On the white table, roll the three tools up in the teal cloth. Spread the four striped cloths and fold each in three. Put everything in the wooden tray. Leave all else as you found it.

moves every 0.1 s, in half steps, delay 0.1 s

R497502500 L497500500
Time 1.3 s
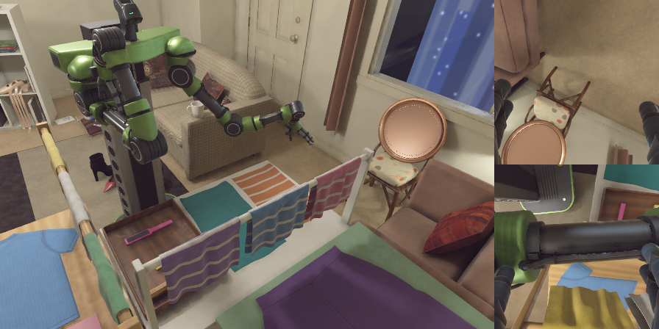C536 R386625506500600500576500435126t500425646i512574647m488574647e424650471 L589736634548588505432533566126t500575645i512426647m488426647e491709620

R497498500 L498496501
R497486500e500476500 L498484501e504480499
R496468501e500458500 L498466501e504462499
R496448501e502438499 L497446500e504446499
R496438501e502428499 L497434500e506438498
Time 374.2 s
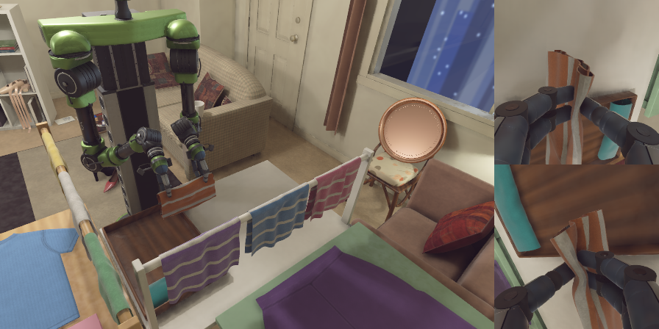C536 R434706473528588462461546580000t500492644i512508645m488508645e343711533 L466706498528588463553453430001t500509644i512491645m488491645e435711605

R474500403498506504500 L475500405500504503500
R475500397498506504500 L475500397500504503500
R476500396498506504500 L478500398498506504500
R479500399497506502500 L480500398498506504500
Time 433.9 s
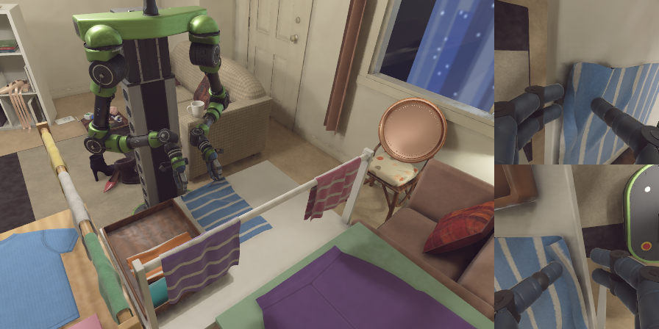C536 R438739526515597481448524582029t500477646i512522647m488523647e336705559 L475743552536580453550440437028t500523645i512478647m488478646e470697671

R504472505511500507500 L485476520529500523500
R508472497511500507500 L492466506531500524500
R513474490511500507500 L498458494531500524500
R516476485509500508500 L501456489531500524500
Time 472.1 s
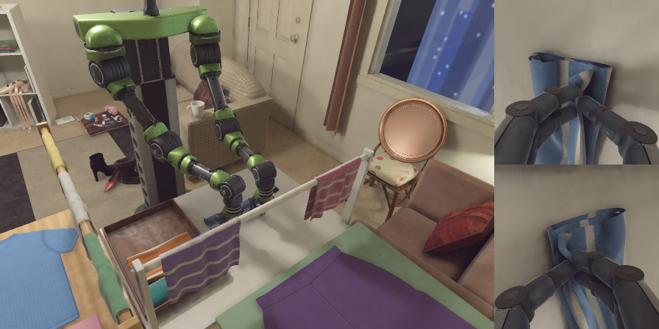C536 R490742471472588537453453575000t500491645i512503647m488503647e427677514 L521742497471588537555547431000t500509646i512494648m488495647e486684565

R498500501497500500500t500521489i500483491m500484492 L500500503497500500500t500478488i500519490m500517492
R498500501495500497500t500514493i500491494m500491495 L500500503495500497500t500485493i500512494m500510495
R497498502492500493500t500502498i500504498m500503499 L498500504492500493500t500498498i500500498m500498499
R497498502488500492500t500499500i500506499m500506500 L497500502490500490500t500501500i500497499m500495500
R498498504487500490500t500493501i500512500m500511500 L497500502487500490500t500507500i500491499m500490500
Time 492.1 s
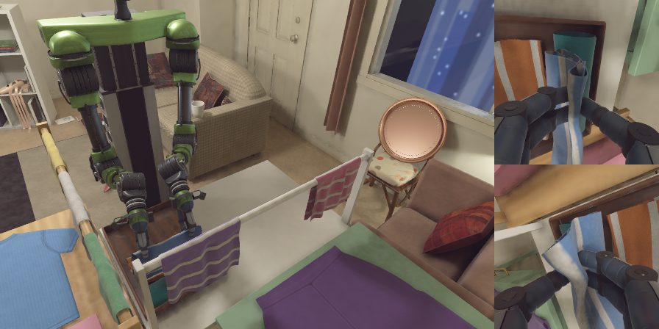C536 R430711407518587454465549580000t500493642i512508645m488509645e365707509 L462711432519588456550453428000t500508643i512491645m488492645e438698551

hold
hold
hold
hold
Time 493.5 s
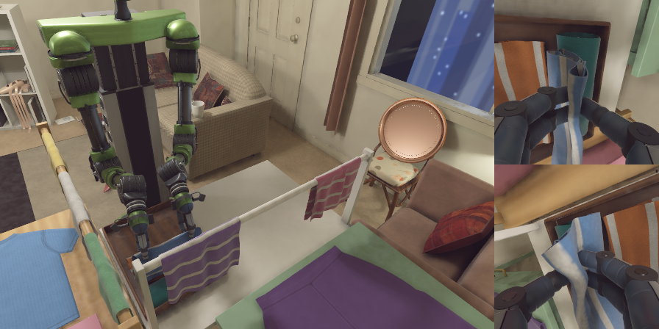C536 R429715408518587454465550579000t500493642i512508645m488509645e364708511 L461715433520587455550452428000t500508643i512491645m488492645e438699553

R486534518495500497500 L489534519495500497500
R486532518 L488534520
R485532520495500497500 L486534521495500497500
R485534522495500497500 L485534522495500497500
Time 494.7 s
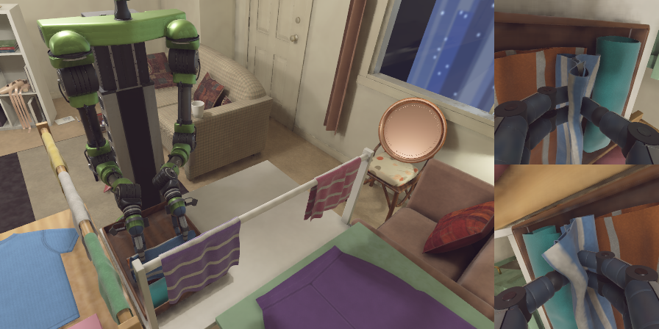C536 R421732420524582448465558574000t500493642i512508645m488509645e349711529 L453731444526582449547443433000t500509643i512491645m488492645e434707570

R481528528492498493500 L481530528494498492500t500484492
R480528526492498493500 L481530528494498492500
R480526526492498493500 L481526528492500493500
R481524525493498495500 L483524526492500493500m500512495
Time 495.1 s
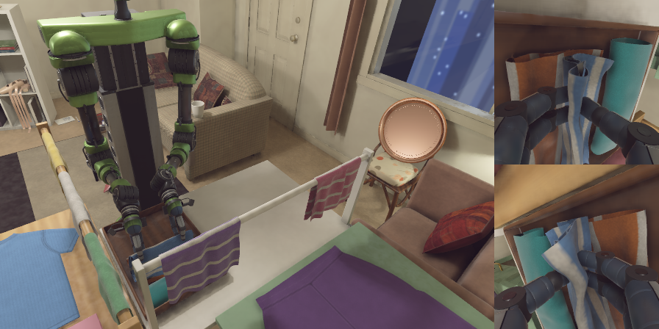C536 R418736423528579445467562571000t500493642i512508645m488509645e344711536 L450736448530579446545438435000t500509643i512491645m488492645e433708575

R485520522493498495500 L485520522
R488516517495498497500 L488516517496500495500
R493512513 L492510512
L495506507
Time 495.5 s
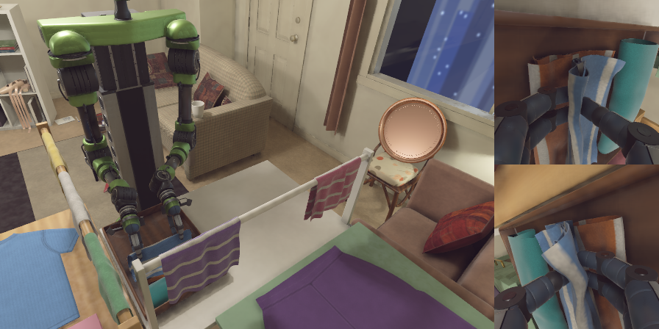C536 R416738426530576443467565569000t500493642i512508644m488509645e342711540 L448738451532577444543436437000t500509643i512491645m488492645e433709579

hold
hold
hold
hold
R500500503 L500500503
L501500504
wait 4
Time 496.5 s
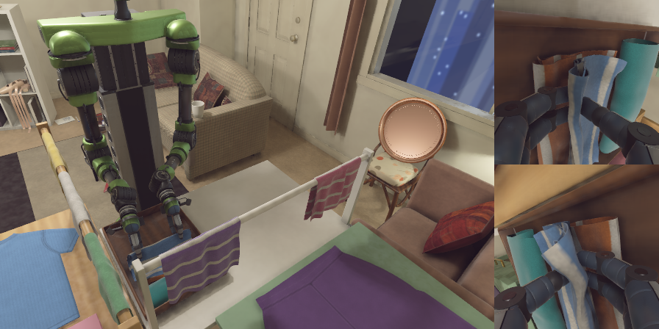C536 R416739427530576443467565569000t500493642i512508644m488509645e341710540 L448738451532576444543436437000t500509643i512491645m488492645e433709579

R500498503t500512494i500490496m500489495 L500498503t500486493i500510496m500510496
R500494503t500503499i500498499m500497498 L500496503t500495497i500503498m500502498
Rt500491502i500508501m500507500 L500494503t500507501i500493501m500492501
Rt500486503i500511502m500511502 Lt500512503i500490502m500489502
R501500502t500485503i500512502m500511502 Lt500514503i500489502m500488502
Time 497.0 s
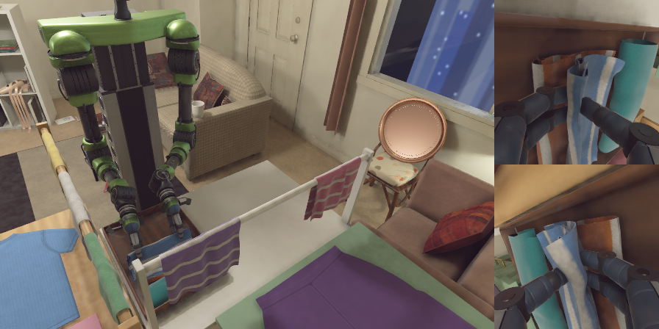C536 R416738427530576443467565569011t500486644i512514645m488514645e341710540 L448738451532576444543436437011t500514644i512486646m488486645e433709579

Rt500492502i500506501m500506501 L500502500t500508501i500494501m500494501
Rt500498500 Lt500502500
Rt500501500
hold
hold
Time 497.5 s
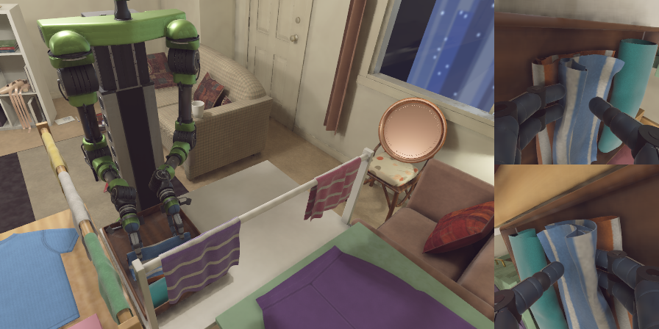C536 R416738427530576443467565569024t500479645i512520646m488520646e341710540 L448738451532576444543436437024t500521645i512480647m488480646e433709579

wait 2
R496500508 L495500507
R491500515501500502500t500499500i500501500m500501500 L490500513501500502500t500501500i500499500m500499500
R485498522504502502500 L483498524502500503500
R478498530507502502500t500498500i500502500m500501500 L479498532504500505500t500502500i500499500m500498500
R474496538508502504500m500501500 L474496538507500505500i500499500m500499500
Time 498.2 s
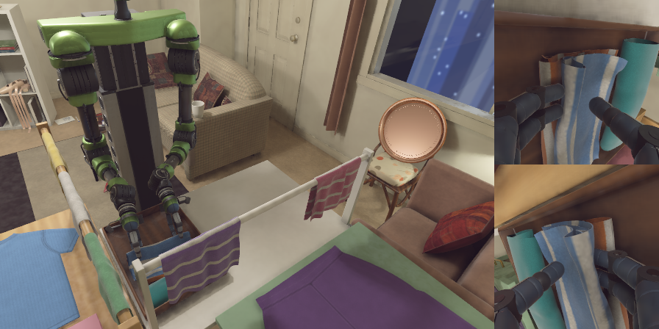C536 R414737429529577444467563570026t500478645i512521647m488521646e340710542 L446737454531577445544437436026t500522645i512479647m488479647e433710581

R472494542509502505500t500498500i500502500m500502500 L471494541509498508500t500502500i500498500m500498500
R472492542511502507500 L468492540512500508500
R474488538513504507500t500498500i500502500m500502500 L471488538513500510500t500502500i500498500m500498500
R480478529516504508500 L480478529516500510500
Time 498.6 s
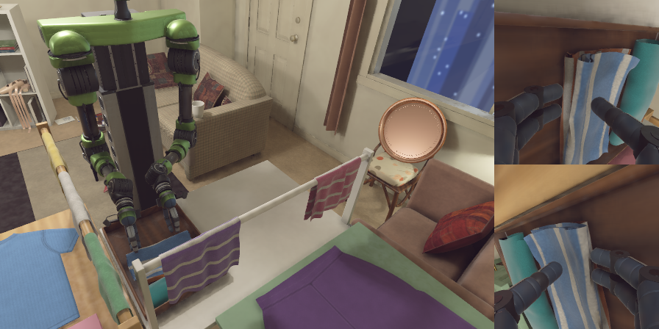C536 R409736436526581448466558574030t500476645i512523647m488523647e336709546 L441736460528582449547442433030t500524645i512477647m488477647e433710585

R485464520519504508500t500498500i500502500m500502500 L485464520517498512500t500502500i500498500m500498500
R492450512520504509500 L493450511520498512500
R497440505520504509500 L497440505519498511500
R503436500515502506500 L503436500513500507500
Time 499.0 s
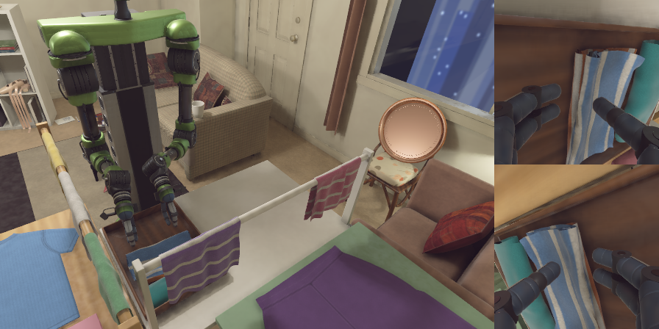C536 R407729438521588456466548581034t500474645i512525647m488525647e338710544 L439729463523588458551452428033t500526645i512475647m488475647e432710582

R509436495510502503500t500499500i500501500m500501500 L508438494t500501500i500499500m500499500
R516440485 L516440485
R526440474 L526440474501500502500
R536442461500502500500 L536442461
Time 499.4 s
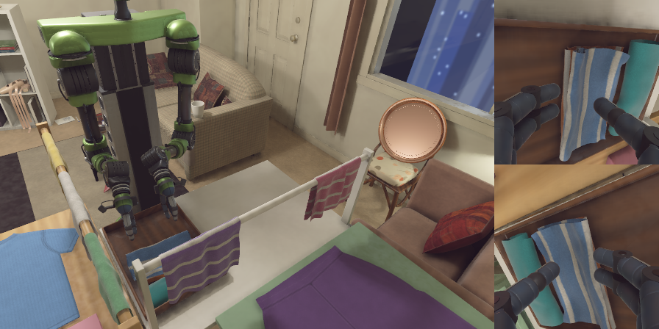C536 R409719436520589460466545583035t500473645i512525647m488525647e344711537 L441719460521589461551456427035t500527645i512475647m488475647e432708576

R544444455 L542444454
R542454456500502500500 L542454456
R534462463 L535464464
R523476477 L523478477
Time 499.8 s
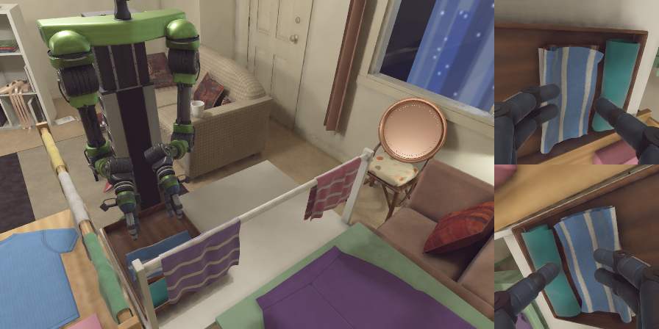C536 R416711429519590460466544583035t500473645i512525647m488525647e352711526 L448711453521590461552456426035t500527645i512475647m488474647e433706567

L511488488
hold
L501498502
hold
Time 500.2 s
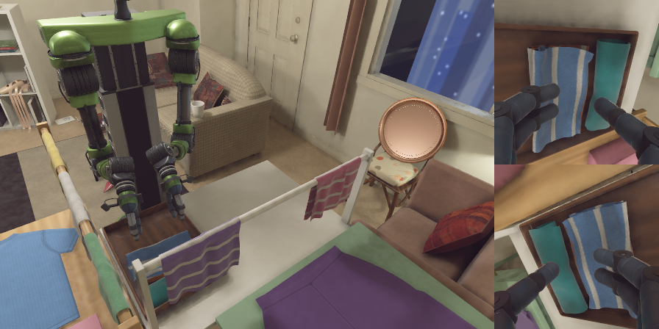C536 R417709427519590460467544583035t500473645i512525647m488525647e354711524 L449710452521590461552456426035t500527645i512475647m488474647e433705565

hold
B504500500
B514500500
B526500500
B532500500
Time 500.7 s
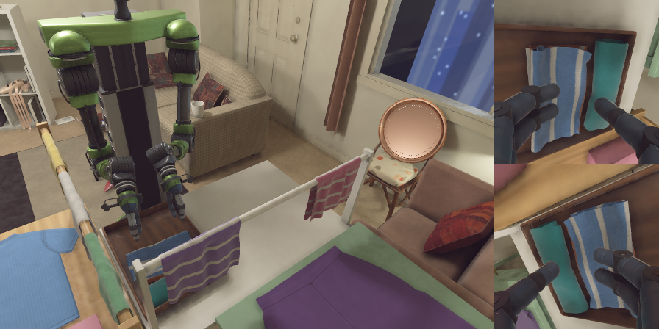C536 R418709426520589460467545583035t500473645i512526647m488525647e355711522 L450709451521589461551456427035t500527645i512475647m488474647e434705563

B528500500
B516500500
hold
hold
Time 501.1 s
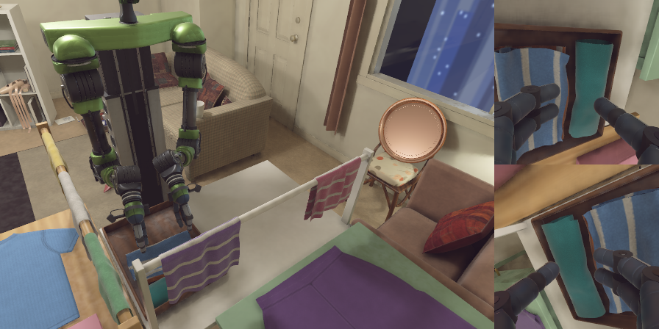C536 R426711416519590460466544583035t500473645i512526647m488525647e361711514 L458711440520590461552457426035t500527645i512475647m488474647e441705555

hold
hold
hold
hold
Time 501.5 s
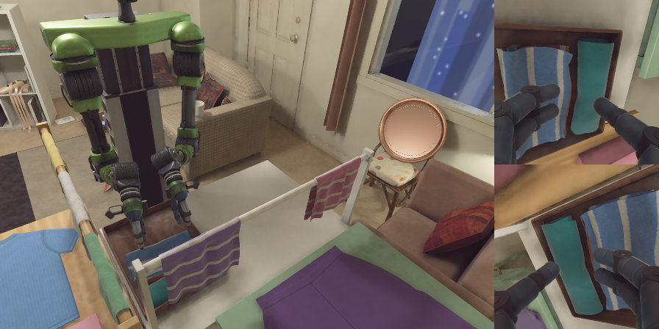C536 R424709418520589460467545583035t500473645i512526647m488525647e361711514 L456709442521590461551456427035t500527645i512475647m488474647e441705555

hold
hold
hold
hold
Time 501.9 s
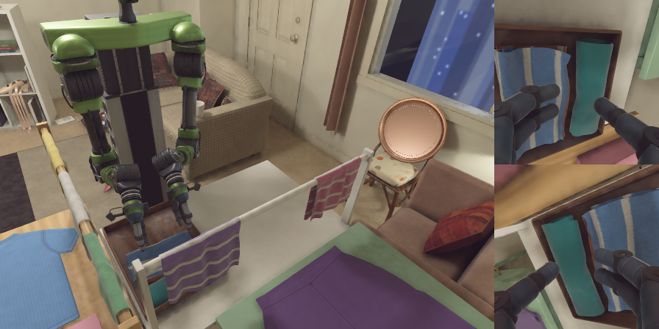C536 R425709417519590460467545583035t500473645i512526647m488525647e361711514 L457709442521590461552456426035t500527645i512475647m488474647e441705555

hold
hold
hold
R506492498494500499500 L504492499495500497500
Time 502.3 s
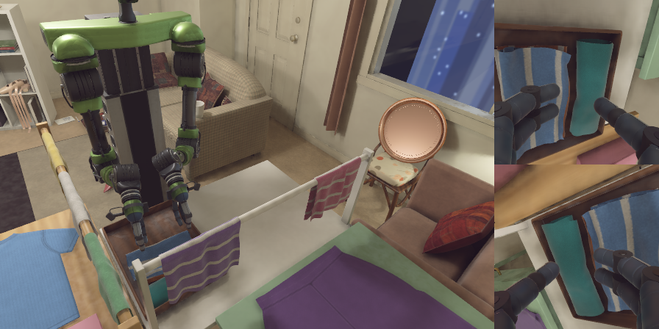C536 R425710417519590460467544583035t500473645i512526647m488525647e361711514 L457710442521590461552456426035t500527645i512475647m488474647e441705555

R512484493489500496500 L511484491488500494500
R523472484479500493500 L522472483480502491500
R533462477473500491500 L530464476476502489500
R536456471468500489500 L533456471470502485500
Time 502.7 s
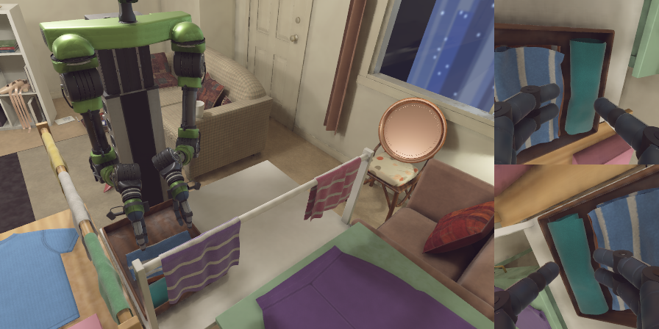C536 R427707415521586454468550580035t500473645i512526647m488525647e362711514 L459707440523586455550450429035t500527645i512475647m488474647e441705556

R539452469466500489500 L536452469468502485500
R538450467464500487500 L537450466468502485500
R539448466464500487500 L538450465468502485500
R540446463464500487500 L537448463468502485500
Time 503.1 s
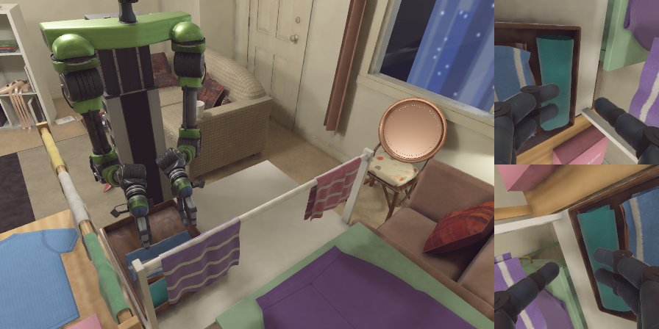C536 R433699410526575439471566569035t500473645i512526647m488526647e363710513 L465699434530575441544435439035t500527645i512475647m488474647e442705556

R539448462464500487500 L537448463466502483500
R539446462464498487500 L536446461466502483500
R536448461467498488500t500499500i500501500m500501500 L535448460468502482500i500499500m500499500
R537444460467498488500 L535446457469502481500
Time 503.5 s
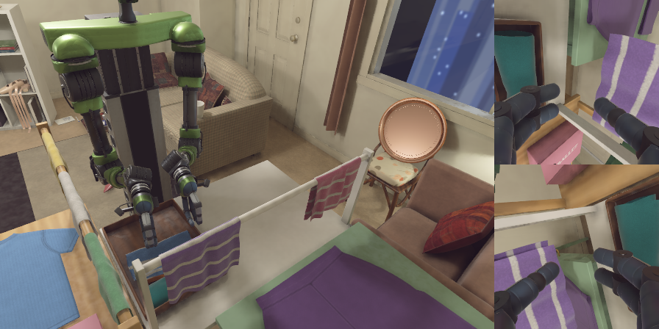C536 R440690403531560427476580555035t500473645i512526647m488526647e366710510 L471690427535561429537421451035t500527645i512475647m488474647e444705555

R536446459467498488500 L535444457471502480500
R538444457467496488500 L536444456471502480500
R536442456467496488500 L536444456471500480500t500501500
R538442455467496488500 L538442455470500478500
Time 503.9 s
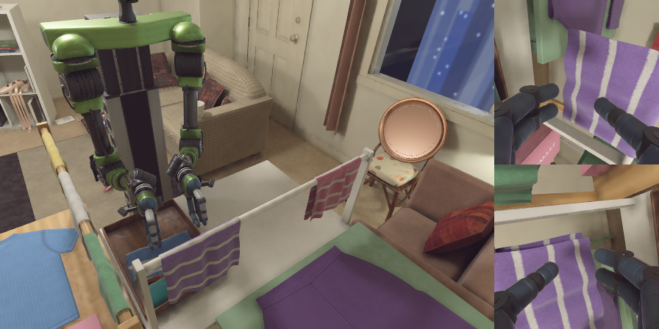C536 R446680396536544418481590540037t500472646i512526647m488526647e370709506 L477680420540545420528411464036t500527645i512474647m488474647e445703551

R538440455467496488500 L538442455470500478500
R538442455467496488500 L537442453473500478500
R536444456467496488500 L536442456474500480500i500499500
R533450461471496490500 L530448461476500483500
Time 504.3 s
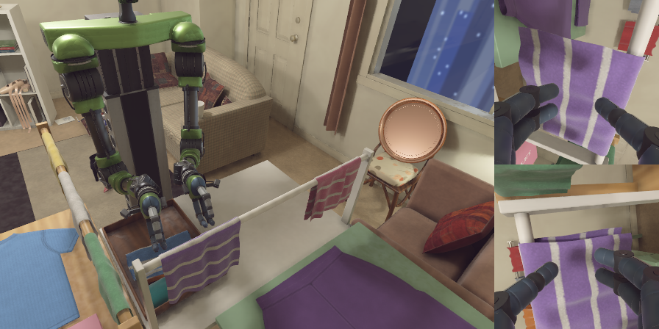C536 R452670388540527412487596524037t500472646i512526647m488526647e375707500 L483670412545527415517404479037t500528646i512474647m488474647e448700544

R528460468478496492500 L524460469480502485500
R519474482486496496500 L515474480487502490500
R511486491 L508486491
hold
